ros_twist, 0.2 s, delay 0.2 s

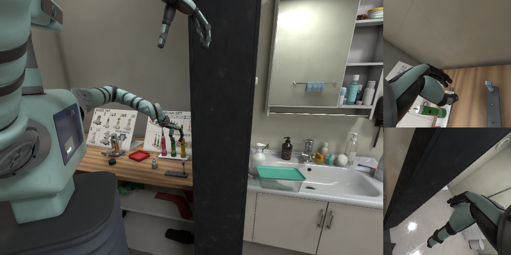R 380 -139 1459, 0 0 -100, 100 0 0, 81, tips 13 -10 103, 18 89 104, 3 90 105. L 444 346 1032, 3 -6 -100, -96 -27 -2, 27, tips 13 -20 104, 20 -59 106, 5 -59 105. Base. Camera 269 -578 1406, 26 92 -30, 96 -28 -3

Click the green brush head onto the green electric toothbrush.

right_twist: {linear: {x: 0.000, y: 0.000, z: 0.000}, angular: {x: 0.00, y: 0.00, z: 0.00}}
right_gripper: {position: 0.081}
right_thumb: {thumb_x: 0.000, thumb_y: 0.000, thumb_z: 0.000}
right_index: {index_x: 0.000, index_y: 0.000, index_z: 0.000}
right_middle: {middle_x: 0.000, middle_y: 0.000, middle_z: 0.000}
left_twist: {linear: {x: 0.030, y: -0.117, z: -0.120}, angular: {x: -0.06, y: 0.03, z: -0.06}}
left_gripper: {position: 0.027}
left_thumb: {thumb_x: 0.000, thumb_y: 0.000, thumb_z: 0.000}
left_index: {index_x: 0.000, index_y: 0.000, index_z: 0.000}
left_middle: {middle_x: 0.000, middle_y: 0.000, middle_z: 0.000}
cmd_vel: {linear: {x: 0.000, y: 0.000}, angular: {z: 0.00}}
